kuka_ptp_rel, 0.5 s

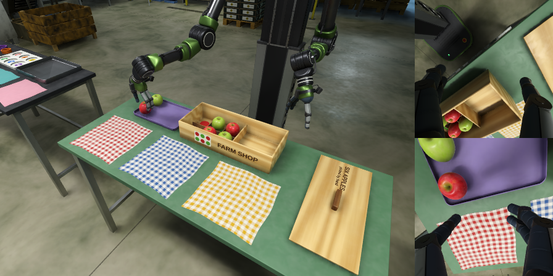R joints 15 28 60 -42 -87 -95, 587 -441 123, -7 -2 -100, 16 99 -4, 83, tips 0 -50 146, 12 50 147, -12 49 147. L joints -2 -27 127 -30 -74 -130, 339 263 159, 0 0 -100, 69 72 0, 126, tips 0 75 145, 12 -74 147, -12 -74 147. Torso joints 816. Base. Camera 1309 396 772, -65 -41 -64, -53 85 0

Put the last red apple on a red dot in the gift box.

R: PTP_REL {A1 3.86, A2 -1.97, A3 1.81, A4 0.85, A5 8.28, A6 -22.38}
R: GRIP(84.4)
R: SET_thumb({thumb_x 0.0, thumb_y -1.0, thumb_z 0.0})
R: SET_middle({middle_x 0.0, middle_y 1.0, middle_z 0.0})
